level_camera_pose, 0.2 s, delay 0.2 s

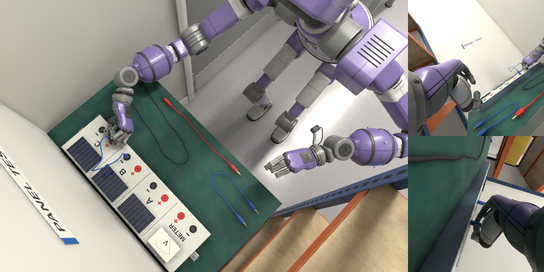R -328 1067 306, -69 35 -63, 66 -5 -75, 0, tips 16 36 106, 18 56 108, 6 45 63, -10 44 55. L 184 988 194, -77 57 -28, 54 82 19, 11, tips 18 -29 106, 18 -66 107, 6 -43 74, -10 -40 66. Base. Camera 1123, -1 96 29, 100 1 0
R418767326431535437566495425000t500500500i500500500m500500500r500500500 L546747299423557472554582519011t500500500i500500500m500500500r500500500 B500500500

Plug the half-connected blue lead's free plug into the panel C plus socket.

R418767326431536437566495425000t504524483i506477482 L546747298423558472554582519011
